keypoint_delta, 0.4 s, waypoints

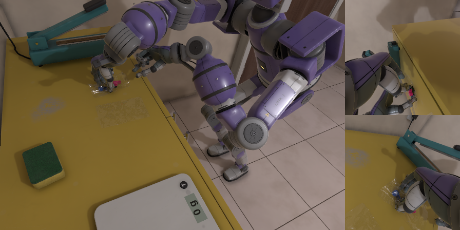R -188 473 590, 0 100 1, -71 -1 71, 37, tips 15 21 124, 24 73 125, 6 73 125, -10 40 65. L -86 446 636, -78 50 -38, 44 0 -90, 8, tips 15 -31 124, 15 -63 125, 6 -44 75, -10 -40 66. Camera 488, 5 71 70, 100 -7 0

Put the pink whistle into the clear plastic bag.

R501500500520501492478500509t500488500i500511500m500510500r500500501 L499500500499501503503501495t500499500i500500500m500500500r500500500
